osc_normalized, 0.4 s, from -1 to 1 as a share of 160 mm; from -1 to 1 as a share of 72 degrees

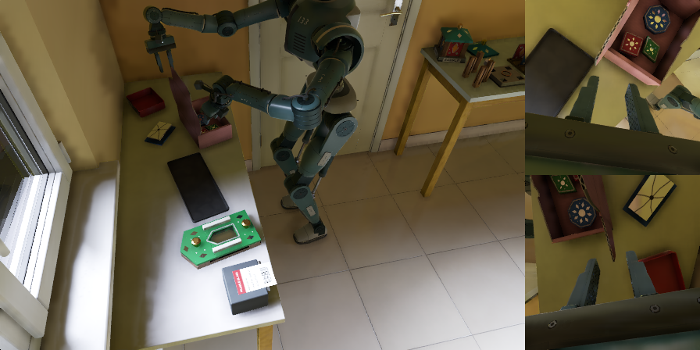R 621 -173 238, -6 27 -96, 97 26 1, 35. L 493 161 205, 24 -42 -87, -82 -57 5, 35. Base. Camera 586 1310 1100, -17 -67 -73, -97 25 0

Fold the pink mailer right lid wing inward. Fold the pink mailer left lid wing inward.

[0.000, 0.000, 0.000, 0.000, 0.000, 0.000, 0.37, 0.117, 0.085, 0.130, -0.018, -0.037, -0.209, 0.37, 0.000, 0.000, 0.000]
